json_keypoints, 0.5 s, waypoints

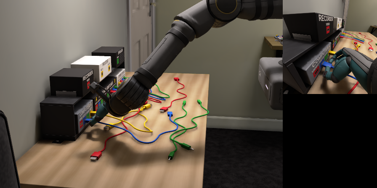R 644 134 789, 70 -1 -71, 1 -100 2, 5, tips 15 26 90, 15 50 91, 5 38 53. Base. Camera 323 1120 1165, 17 -95 -28, -98 -17 -1
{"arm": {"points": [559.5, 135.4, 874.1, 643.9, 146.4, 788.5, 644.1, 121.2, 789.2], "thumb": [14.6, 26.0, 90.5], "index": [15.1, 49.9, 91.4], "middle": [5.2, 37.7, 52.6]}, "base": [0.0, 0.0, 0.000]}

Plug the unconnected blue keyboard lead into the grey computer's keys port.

{"arm": {"points": [566.2, 135.4, 873.6, 651.6, 142.8, 789.0, 651.6, 122.8, 789.7], "thumb": [17.7, 46.0, 79.3], "index": [18.8, 32.6, 79.4], "middle": [5.2, 37.8, 52.5]}, "base": [-0.5, 0.6, 0.000]}
